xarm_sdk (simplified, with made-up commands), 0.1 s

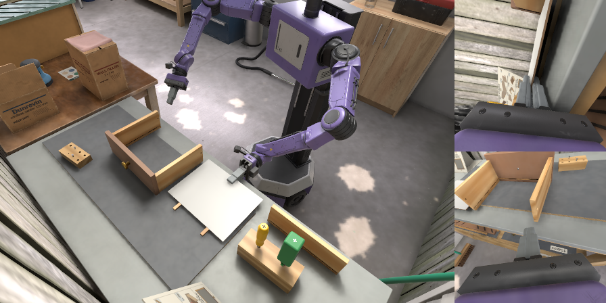R 658 -144 857, 62 54 -57, 66 -76 0, 0. L 604 335 784, 95 31 0, 0 0 -100, 7. Base. Camera 947 845 1624, -36 -57 -74, -87 49 4
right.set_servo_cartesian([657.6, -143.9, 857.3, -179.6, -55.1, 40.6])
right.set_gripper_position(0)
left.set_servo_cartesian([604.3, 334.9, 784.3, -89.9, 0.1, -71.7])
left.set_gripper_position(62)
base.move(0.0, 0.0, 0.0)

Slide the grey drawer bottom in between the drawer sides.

right.set_servo_cartesian([657.4, -143.9, 857.5, -179.6, -55.1, 40.6])
left.set_servo_cartesian([575.1, 325.3, 791.8, -88.1, 0.0, -71.7])
left.set_gripper_position(4)
